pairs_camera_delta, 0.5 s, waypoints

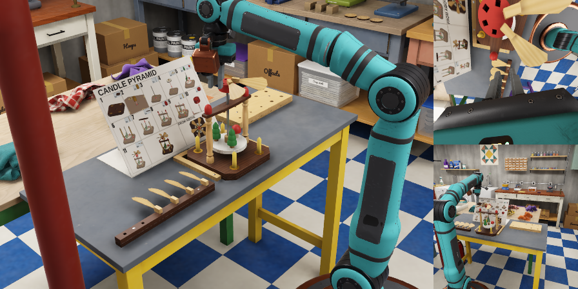R -4 -179 1559, 0 91 41, 95 13 -29, 19. Base. Camera 904, -3 -88 -48

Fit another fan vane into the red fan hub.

position x=-41 y=+78 z=-31 rotation rx=-0.5 ry=+23.6 rz=+14.8 grip=+2 | base forward=+0 left=+0 turn_left=+0.0
